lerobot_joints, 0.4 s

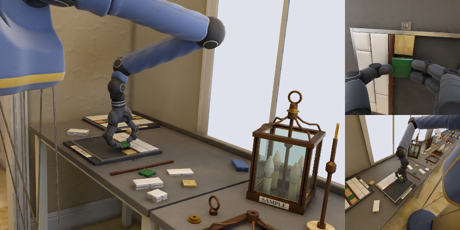R joints 78 34 -117 124 -70 -36 17, 514 -148 44, 14 -5 -99, -94 31 -15, 41, tips 0 -34 159, 15 30 161, -15 30 161. Torso joints 855. Base. Camera -726 -1179 553, 83 52 -22, 54 -84 6
{"j1.pos": 77.7, "j2.pos": 33.8, "j3.pos": -117.3, "j4.pos": 124.2, "j5.pos": -69.6, "j6.pos": -35.5, "j7.pos": 17.3, "grip.pos": 27, "thumb_x.pos": 0.0, "thumb_y.pos": -34.3, "thumb_z.pos": 159.2, "index_x.pos": 15.2, "index_y.pos": 29.6, "index_z.pos": 161.1, "middle_x.pos": -15.2, "middle_y.pos": 29.7, "middle_z.pos": 160.9, "t1.pos": 854.7, "forward.pos": 0.0, "left.pos": 0.0, "turn_left.pos": 0.0}

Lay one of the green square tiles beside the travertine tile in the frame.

{"j1.pos": 77.5, "j2.pos": 33.9, "j3.pos": -117.1, "j4.pos": 124.0, "j5.pos": -69.3, "j6.pos": -35.4, "j7.pos": 17.3, "grip.pos": 18, "thumb_x.pos": 0.0, "thumb_y.pos": -25.4, "thumb_z.pos": 155.8, "index_x.pos": 15.2, "index_y.pos": 23.8, "index_z.pos": 159.6, "middle_x.pos": -15.2, "middle_y.pos": 22.8, "middle_z.pos": 158.6, "t1.pos": 854.7, "forward.pos": 0.1, "left.pos": 0.0, "turn_left.pos": 0.0}
